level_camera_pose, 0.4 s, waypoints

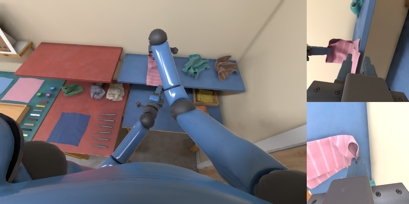R 24 515 633, 2 83 56, 3 -56 83, 3. L 39 617 458, 31 12 94, 0 99 -13, 28. Base. Camera 1754, 0 86 52, 100 0 0
R506629408502583556503444583003 L510654365531512594500599487028 B500500500

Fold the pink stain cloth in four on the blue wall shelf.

R506629408502583556503444583000 L510655364530511595497599490028
